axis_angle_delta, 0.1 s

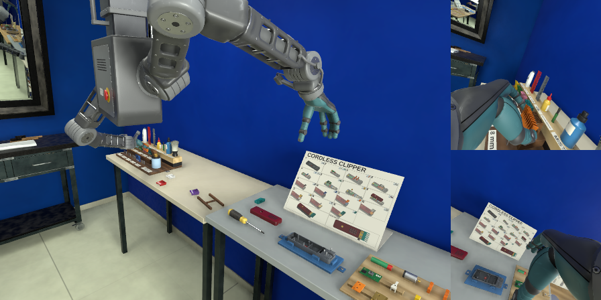R 391 -509 1340, 0 0 -100, 100 0 0, 96, tips 15 -12 123, 21 106 124, 4 106 125, -13 107 122. L 252 676 1014, 82 20 -54, 15 -98 -14, 27, tips 15 -18 124, 15 -76 125, 6 -44 63, -10 -43 56. Base. Camera -276 -1020 1534, 54 79 -30, 83 -55 3

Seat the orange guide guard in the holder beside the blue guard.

right position: 0.0 0.0 0.0; thumb: 0.0 0.0 0.0
left position: -0.6 2.4 -3.1; rotation: 0.16 -0.98 0.09 5.4; gripper: 1.2; thumb: 0.1 -1.3 -0.2; index: 0.1 1.3 -0.2; middle: 0.0 0.0 0.0; ring: 0.0 0.0 0.0
base: 0.0 0.0 0.0
